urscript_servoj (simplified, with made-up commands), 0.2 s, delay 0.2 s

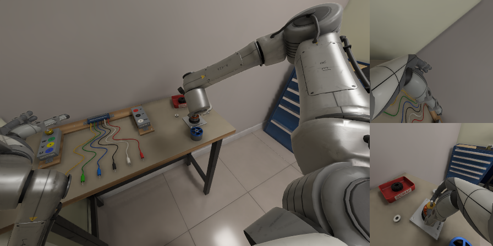R joints 100 69 -114 111 -128 73 -19, 636 -352 54, 49 12 -87, 24 -97 0, 10, tips 17 32 122, 19 68 123, 7 48 69, -11 46 60. L joints 26 22 -26 138 -17 -84 132, 616 171 238, 81 -58 -9, -57 -81 15, 104, tips 9 10 133, 25 -112 135, 7 -113 135, -11 -113 131. Torso joints 623. Base. Head -27 41. Camera 130 -39 510, 67 -34 -66, -45 -89 0
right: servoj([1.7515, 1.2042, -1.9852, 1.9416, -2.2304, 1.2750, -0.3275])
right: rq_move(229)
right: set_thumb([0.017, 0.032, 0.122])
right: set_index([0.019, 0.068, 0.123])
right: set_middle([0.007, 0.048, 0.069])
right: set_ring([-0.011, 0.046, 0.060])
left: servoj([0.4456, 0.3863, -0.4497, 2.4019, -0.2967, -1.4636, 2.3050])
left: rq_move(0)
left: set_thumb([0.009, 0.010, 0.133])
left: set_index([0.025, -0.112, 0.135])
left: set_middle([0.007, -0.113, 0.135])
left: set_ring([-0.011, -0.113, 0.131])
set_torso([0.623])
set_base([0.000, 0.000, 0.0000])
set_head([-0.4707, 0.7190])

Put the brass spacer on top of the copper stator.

right: servoj([1.7316, 1.1928, -1.9858, 1.9358, -2.2471, 1.2710, -0.3105])
right: rq_move(255)
right: set_thumb([0.017, 0.037, 0.120])
right: set_index([0.019, 0.064, 0.122])
right: set_ring([-0.011, 0.046, 0.061])
set_base([0.000, 0.000, -0.0001])
